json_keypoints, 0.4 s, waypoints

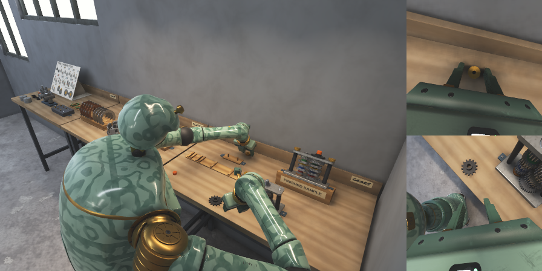R 383 4 957, 1 50 -86, 100 0 1, 44. L 702 411 869, 43 26 -87, 50 -87 -2, 46. Base. Camera 40 -594 1648, 32 81 -49, 93 -37 -2
{"right": {"points": [382.1, -56.5, 1060.3, 351.0, 3.8, 956.4, 414.6, 3.7, 956.8]}, "left": {"points": [651.0, 379.7, 972.5, 718.4, 382.6, 867.9, 685.8, 439.8, 869.2]}, "base": [0.0, 0.0, 0.000]}

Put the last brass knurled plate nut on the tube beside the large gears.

{"right": {"points": [382.1, -56.5, 1060.3, 351.1, 3.7, 956.3, 414.6, 3.7, 956.7]}, "left": {"points": [652.0, 379.4, 973.0, 707.0, 402.7, 868.5, 696.9, 419.9, 868.9]}, "base": [-0.2, 0.2, 0.001]}
